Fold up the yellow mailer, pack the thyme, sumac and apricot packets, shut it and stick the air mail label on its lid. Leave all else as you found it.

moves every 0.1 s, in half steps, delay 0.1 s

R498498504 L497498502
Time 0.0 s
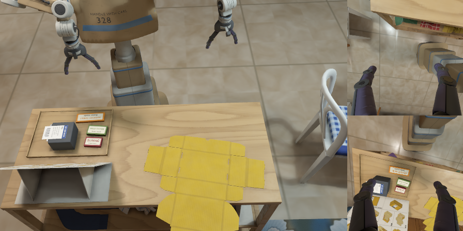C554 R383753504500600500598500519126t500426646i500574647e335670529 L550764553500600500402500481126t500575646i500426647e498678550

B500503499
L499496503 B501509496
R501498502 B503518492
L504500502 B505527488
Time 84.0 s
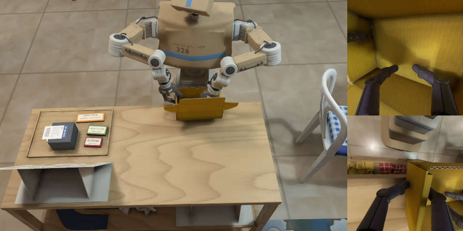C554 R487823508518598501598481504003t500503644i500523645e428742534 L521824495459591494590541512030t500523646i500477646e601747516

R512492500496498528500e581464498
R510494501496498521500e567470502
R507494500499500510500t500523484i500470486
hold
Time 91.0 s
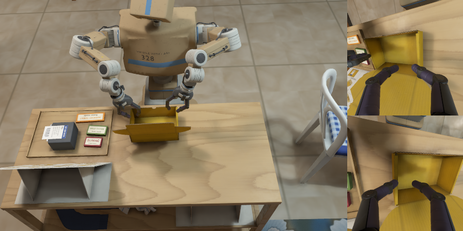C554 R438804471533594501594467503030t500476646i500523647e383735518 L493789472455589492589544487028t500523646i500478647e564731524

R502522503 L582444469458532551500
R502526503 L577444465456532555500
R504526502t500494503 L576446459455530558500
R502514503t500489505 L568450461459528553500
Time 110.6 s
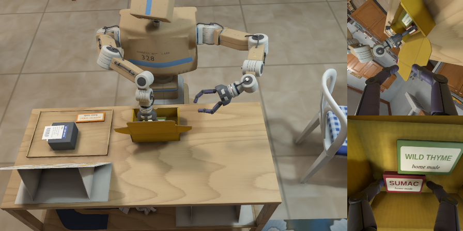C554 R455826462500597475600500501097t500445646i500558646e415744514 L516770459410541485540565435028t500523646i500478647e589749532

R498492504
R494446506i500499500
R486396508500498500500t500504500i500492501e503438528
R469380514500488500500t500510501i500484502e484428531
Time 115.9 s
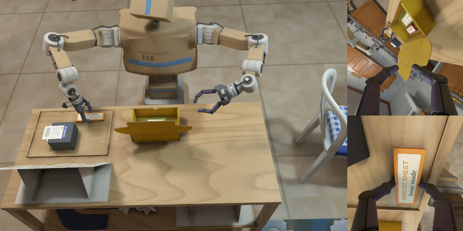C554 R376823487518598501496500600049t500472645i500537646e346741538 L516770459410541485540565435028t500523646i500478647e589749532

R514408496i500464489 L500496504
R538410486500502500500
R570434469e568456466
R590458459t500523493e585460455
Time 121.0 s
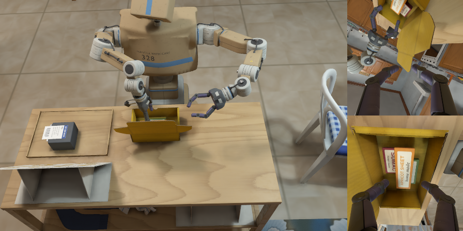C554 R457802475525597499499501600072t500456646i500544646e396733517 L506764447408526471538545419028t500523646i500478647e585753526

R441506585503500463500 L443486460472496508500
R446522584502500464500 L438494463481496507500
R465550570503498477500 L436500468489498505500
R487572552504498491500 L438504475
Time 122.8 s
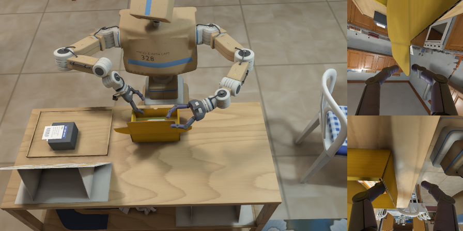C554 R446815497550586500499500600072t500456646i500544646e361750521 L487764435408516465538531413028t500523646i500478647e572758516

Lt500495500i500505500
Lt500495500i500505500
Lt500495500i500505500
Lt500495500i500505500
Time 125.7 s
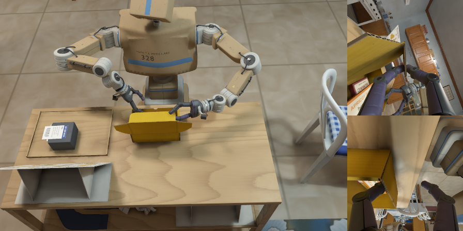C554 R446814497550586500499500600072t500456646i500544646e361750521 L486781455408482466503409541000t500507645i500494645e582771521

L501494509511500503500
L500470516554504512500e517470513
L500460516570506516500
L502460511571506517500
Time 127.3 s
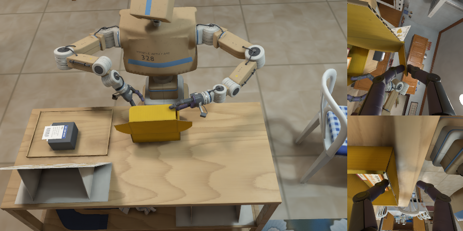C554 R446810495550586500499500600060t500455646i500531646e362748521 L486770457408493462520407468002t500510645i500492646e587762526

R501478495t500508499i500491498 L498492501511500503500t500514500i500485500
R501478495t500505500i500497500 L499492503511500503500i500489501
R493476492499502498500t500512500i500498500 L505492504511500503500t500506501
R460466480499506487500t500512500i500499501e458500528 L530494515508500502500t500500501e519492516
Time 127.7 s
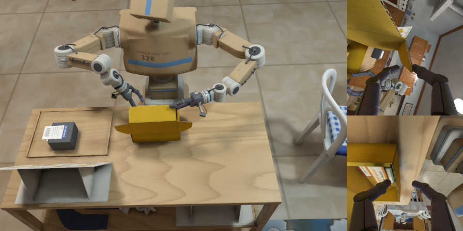C554 R445806493551586500500500600045t500462646i500523646e362746521 L487769457408495462522411460028t500524646i500479646e588762527

R425458468499510475500t500512500 L558498526504500500500
R409454466497514469500i500497500 L567504525513500499500
R409454462496514467500t500511497i500481494 L570510516528500500500
R417458452498514466500t500504500i500500501 L572516503544500499500
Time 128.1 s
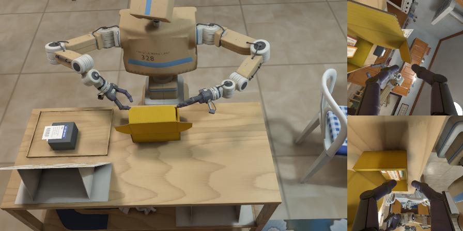C554 R430797486565575494508501600031t500474646i500521646e349749531 L499770461408498461522415453027t500522646i500479646e594761534

R424460441497516464500t500507499i500492498 L570520492558500500500
R435466427494518464500t500499502i500510503 L565520484567500499500
R444472415493518465500t500499501 L560522480569498498500
R452476410493518465500 L547526474569496502500
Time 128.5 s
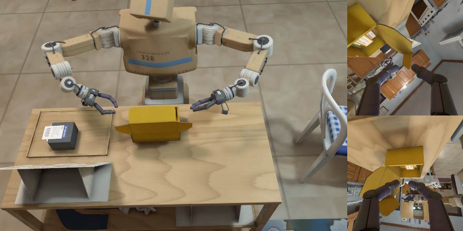C554 R414789469583553482521500598024t500479646i500519646e339758539 L515776458408517464523448417027t500522646i500479647e599759540

R462480406492518463500 L535530465568492508500
R486488403490516464500i500501500 L515536456564486513500
R508494409490514468500 L499538452556484515500
R512496443493508481500 L496524470535488511500
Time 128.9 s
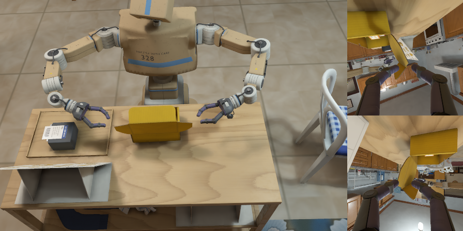C554 R409785448591529470532500595028t500478646i500522647e344766531 L519784448409526467533495406027t500522646i500479647e593761532

L498506492
R505496504
hold
R504498500 L498498501
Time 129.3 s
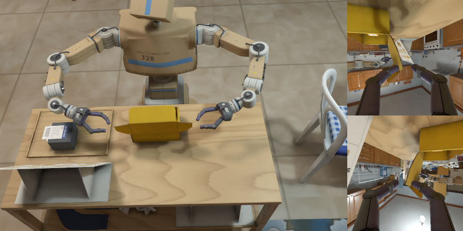C554 R410785446591526468533500594028t500478646i500522647e345767530 L519785447409526466535500406027t500522646i500479647e592762532

R519498493 L485500498
R533500489500496500500 L470500497500498500500e487496487
R540500490 L464498498e483492484
R544498495500498500500 L462496500500498500500
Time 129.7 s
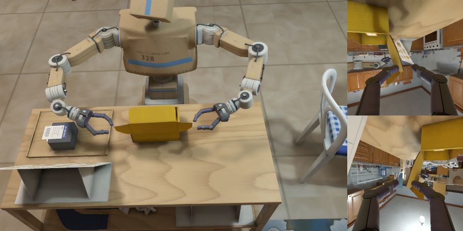C554 R416786443592526470531500595028t500478646i500522647e349767526 L514786446410526466536500407027t500522646i500479647e591761530

R545498501 L462498502
R540496504 L467498504
R526496505 L479498504
hold
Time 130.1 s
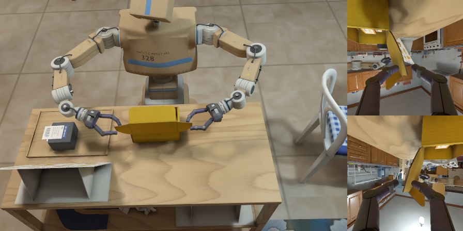C554 R424786443592526470531500595028t500478646i500522647e351768524 L507786446410526465536501407027t500522646i500479647e589760528

hold
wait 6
Rt500505500i500495500 Lt500494500i500505500
hold
Rt500505500i500495500 L499496503t500494500i500505500
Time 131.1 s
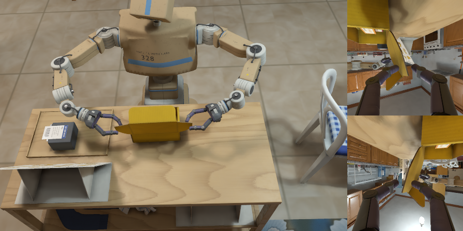C554 R424786443592526470531500595023t500480646i500520647e351768524 L507786446410526465536501407022t500519646i500480647e589760528

Rt500505500i500495500 Lt500494500i500505500
Rt500505500i500495500 Lt500494500i500505500
Rt500505500i500495500 Lt500494500i500505500
Rt500505500i500494500 Lt500494500i500505500
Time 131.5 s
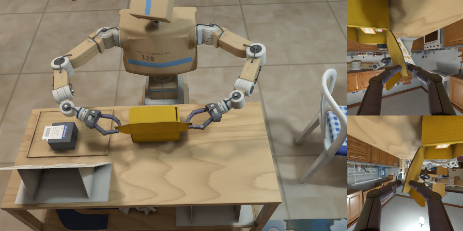C554 R424786443592526470531500595011t500486646i500514647e351768524 L507786446410526465536500407009t500512646i500486647e588760528

Rt500505500i500494500 Lt500494500i500505500
Rt500505500i500494500 Li500505500
Rt500505500i500500499 Lt500494497i500507497
Rt500506497i500490495 Lt500484491i500523488
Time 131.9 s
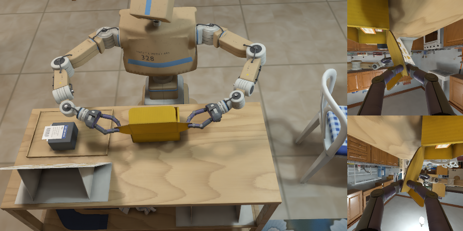C554 R424786443592526470531500595003t500491646i500510648e351768524 L507786446410526465536500407002t500508647i500489647e589760528

Rt500515491i500475486 Lt500475484i500535477
Rt500523485i500462475 Lt500473482i500538473
Rt500525484i500461473 Li500538473
Lt500474483
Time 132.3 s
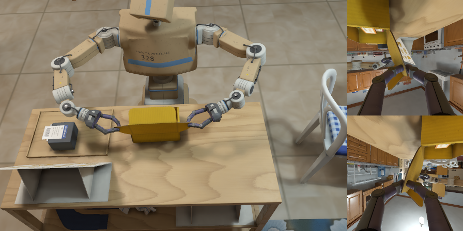C554 R424786443592526471530500595000t500494645i500509646e351768524 L506786446410526466536501407000t500505645i500491646e588760528

hold
R499498510500504500500 L501496509497494499500
R499494526498512501500 L498494524497486499500
R502492538498518501500e456510539 L495492538500482500500
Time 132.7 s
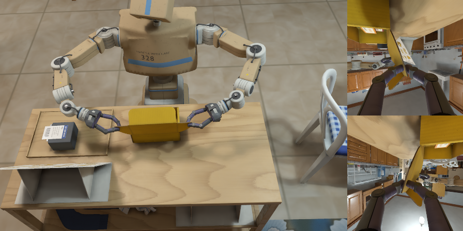C554 R424785444592525469532499595000t500494645i500508646e348769527 L506785447411526463538500408000t500505645i500491646e591760530

R505492544500520500500 L491492543500482500500
R509494541500520500500 L487494541500482500500
R513494541500520500500 L483494541500482500500
R519494540500518500500 L479494539500482500500
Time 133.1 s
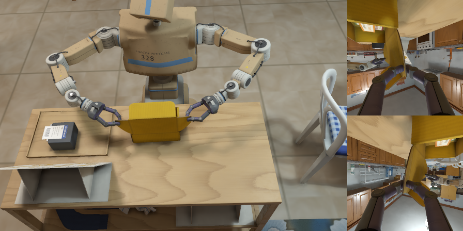C554 R425785451586526457545500590000t500494645i500507646e341771535 L505785454416526452550500413000t500505645i500492645e596760536

R524496539499518498500 L475496536499482498500
R525498537499518498500 L472498535500480500500
R526500536500518500500 L469500533498480501500t500476486
R530500533500520500500 L468500531500482500500
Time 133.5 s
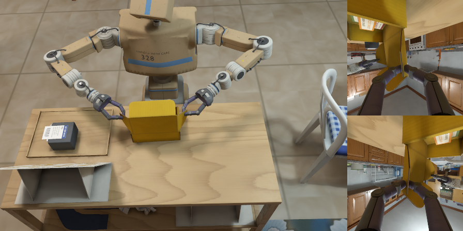C554 R428784458579526445557500582000t500495644i500508646e337772541 L501785461425526440563500422000t500504644i500491646e598759539

R533502531500520500500t500521487 L464502529500482500500
R535504528500520500500i500461472 L462504526500480500500t500478487i500540472
R537506527500520500500 L461506524500478500500e457474456
R529512529498514501500t500519489 L469512526500484500500e464484463
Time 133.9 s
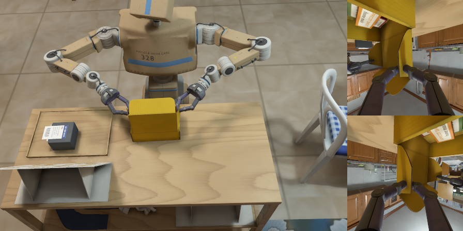C554 R434785464569525432570500571000t500496643i500509647e337772540 L495785466435526428574500433000t500502644i500490647e594757535

R518524538497504499500 L480524536498496501500e485516479
R513534544499498498500 L487536541498502501500t500480488i500542469
R512542542499496498500t500519490i500459470 L489542540499504503500
R510546536 L489546535499506503500
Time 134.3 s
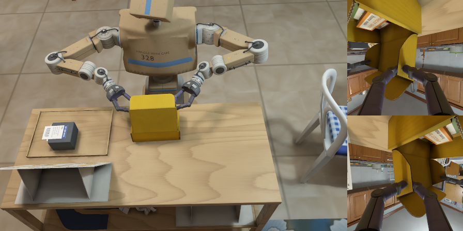C554 R436790472563523426576500565000t500497642i500510648e337778542 L493791474442523422580500440000t500502643i500488648e592763531

R510548532500494500500 L490548530498506501500t500482490i500543468
R509552527499494498500i500459468 L491550527
R509554523499494498500 L490552522498504501500
R509544518t500517491i500458468e503530510 L490544515
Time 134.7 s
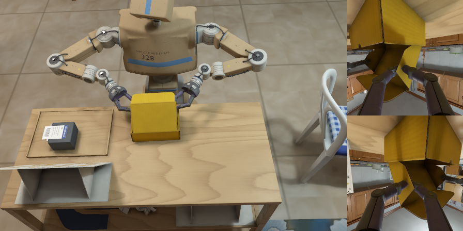C554 R436800478563520425576500565000t500497642i500510648e336786547 L492800480441522422580500440000t500501643i500488648e593782533

R511524510e502510499 L492522507
Re503500493 Lt500483492i500543467
R509504504
hold
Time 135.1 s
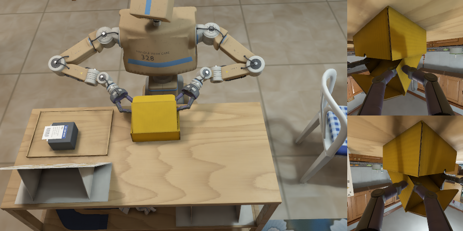C554 R436804479564520425576500565000t500497642i500510648e336788547 L492804481441521422580500440000t500501643i500488648e593786534

Rt500509496i500476486 Lt500484492i500544466
Rt500501500i500499500
Rt500498500i500502500
Rt500496500i500504499
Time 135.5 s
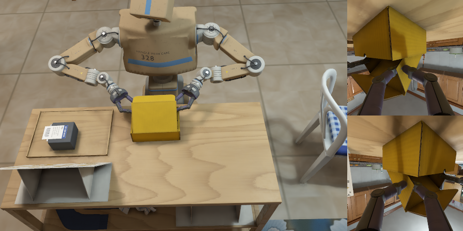C554 R436804479564520426576500565000t500496642i500511648e336788547 L493804481441521422580500440000t500501643i500488648e593787534

Rt500487502i500510498
Rt500482503i500511498 Li500543465
Rt500480503i500508499
Rt500484502i500502499
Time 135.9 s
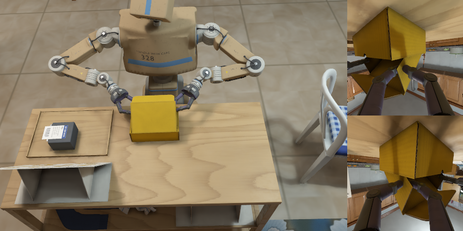C554 R437805480565521427575500566024t500481644i500521647e336788547 L492804481441521422580500440000t500501643i500489648e593786534

Rt500489502i500499500
Rt500503501
Rt500508500 Lt500485493i500544464
Rt500509499
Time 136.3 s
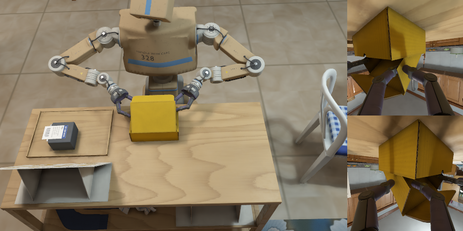C554 R437805479565521427575500567033t500472647i500522647e336788547 L492804481441521422579500439000t500501643i500489648e592786534

hold
Rt500504500
Rt500504500
Li500544463
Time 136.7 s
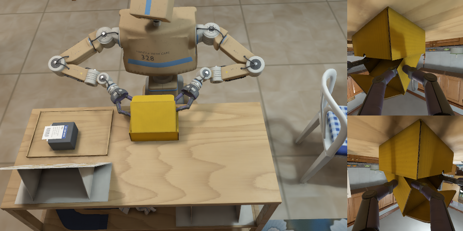C554 R437805479565521427575500566028t500477647i500521647e336787547 L492804481441521422579500439000t500502643i500489648e592786534

R501496509500494500500
R499496522500482500500t500503499
R497496530500474500500
R496494533499472498500
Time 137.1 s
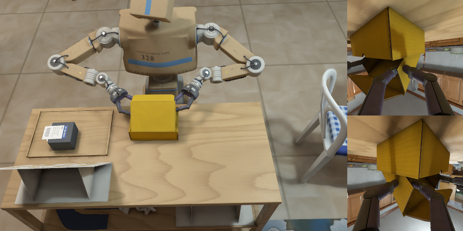C554 R437805482571521433569500572027t500478646i500521647e333784551 L492804481440521422579500439000t500502643i500489648e593786534

R477486523507470500500 Lt500486493i500544462
R440474509522466501500
R428454490545474501500t500502499
R450432472568490503500t500499500
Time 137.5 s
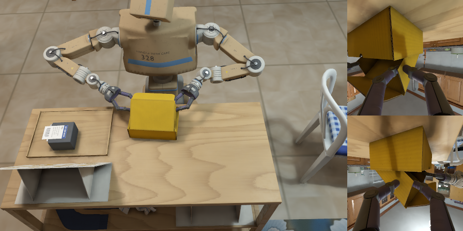C554 R429801486584527453551491585027t500480646i500523647e329775558 L491804481440521423579500439000t500502643i500490648e593786534

R479416461583504506500t500498500
R498414454585512509500e552432393
R524424459579516511500 Lt500487494i500544461
R560444464570518516500
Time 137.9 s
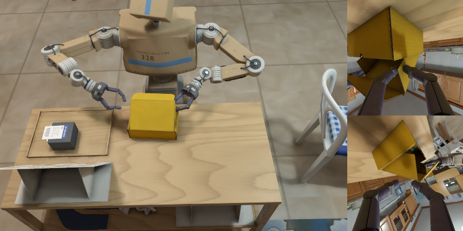C554 R425785478582551474554446564026t500479646i500522647e339762539 L491804481440521423579500439000t500502643i500490648e592786534

R587468470561520519500
R604482474550520521500
R609492479544520522500
R608496481540518523500e650424454
